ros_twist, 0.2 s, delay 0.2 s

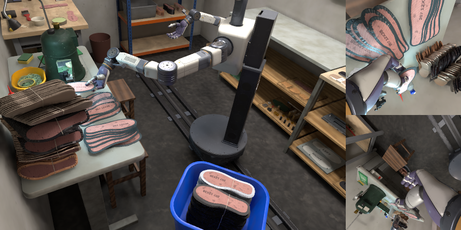R 549 -146 913, 53 85 2, 13 -6 -99, 47, tips 15 16 124, 21 78 125, 4 77 125, -12 78 122, -27 80 110. L 581 709 918, 30 95 8, 11 -12 99, 0, tips 16 -39 124, 22 -54 126, 5 -53 123, -13 -49 122, -28 -50 110. Base. Camera -250 1540 1706, 30 -70 -65, -90 -44 6

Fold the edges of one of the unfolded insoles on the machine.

right_twist: {linear: {x: 0.000, y: 0.000, z: 0.000}, angular: {x: 0.00, y: 0.00, z: 0.00}}
right_gripper: {position: 0.047}
right_thumb: {thumb_x: 0.000, thumb_y: 0.000, thumb_z: 0.000}
right_index: {index_x: 0.000, index_y: 0.000, index_z: 0.000}
right_middle: {middle_x: 0.000, middle_y: 0.000, middle_z: 0.000}
right_ring: {ring_x: 0.000, ring_y: 0.000, ring_z: 0.000}
right_little: {little_x: 0.000, little_y: 0.000, little_z: 0.000}
left_twist: {linear: {x: 0.000, y: 0.000, z: 0.000}, angular: {x: 0.00, y: 0.00, z: 0.00}}
left_gripper: {position: 0.000}
left_thumb: {thumb_x: 0.000, thumb_y: 0.000, thumb_z: 0.000}
left_index: {index_x: 0.000, index_y: 0.000, index_z: 0.000}
left_middle: {middle_x: 0.000, middle_y: 0.000, middle_z: 0.000}
left_ring: {ring_x: 0.000, ring_y: 0.000, ring_z: 0.000}
left_little: {little_x: 0.000, little_y: 0.000, little_z: 0.000}
cmd_vel: {linear: {x: 0.000, y: 0.000}, angular: {z: 0.00}}
